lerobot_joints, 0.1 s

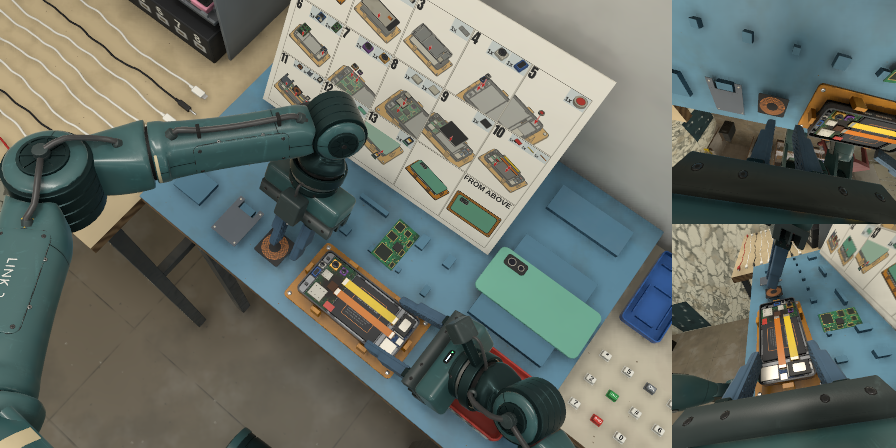R joints 47 26 -69 94 -92 44 -46, 430 75 42, 1 84 -55, 100 0 2, 64. L joints 72 41 -83 79 96 -106 39, 430 255 54, -49 0 -87, 0 -100 0, 25. Torso joints 377. Base. Camera 260 39 861, 27 21 -94, 63 -78 1
{"right_j1.pos": 46.6, "right_j2.pos": 26.4, "right_j3.pos": -68.6, "right_j4.pos": 93.9, "right_j5.pos": -91.6, "right_j6.pos": 44.3, "right_j7.pos": -46.0, "right_grip.pos": 58, "left_j1.pos": 71.7, "left_j2.pos": 41.4, "left_j3.pos": -82.7, "left_j4.pos": 78.6, "left_j5.pos": 95.6, "left_j6.pos": -105.9, "left_j7.pos": 38.5, "left_grip.pos": 23, "t1.pos": 377.1, "forward.pos": 0.0, "left.pos": 0.0, "turn_left.pos": 0.0}

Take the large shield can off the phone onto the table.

{"right_j1.pos": 46.6, "right_j2.pos": 25.9, "right_j3.pos": -69.5, "right_j4.pos": 92.6, "right_j5.pos": -92.3, "right_j6.pos": 45.0, "right_j7.pos": -45.5, "right_grip.pos": 58, "left_j1.pos": 71.0, "left_j2.pos": 38.0, "left_j3.pos": -82.4, "left_j4.pos": 81.0, "left_j5.pos": 96.8, "left_j6.pos": -105.4, "left_j7.pos": 44.7, "left_grip.pos": 23, "t1.pos": 376.1, "forward.pos": 0.0, "left.pos": -0.1, "turn_left.pos": 0.0}
